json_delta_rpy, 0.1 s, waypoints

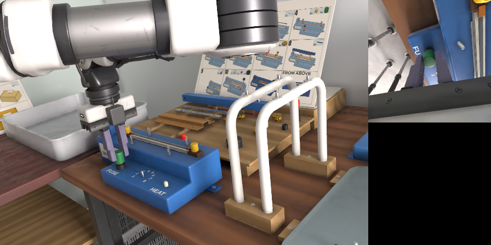R 537 97 38, 0 0 -100, 98 -22 0, 21. Base. Camera 113 -473 328, 71 62 -33, 60 -78 -15

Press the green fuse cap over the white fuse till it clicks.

{"arm": {"position": {"x": 0.0, "y": 0.0, "z": -2.0}, "rotation": {"roll": -0.4, "pitch": 0.2, "yaw": 0.4}, "grip": 0.00}, "base": {"forward": 0.3, "left": 0.2, "turn_left": 0.0}}
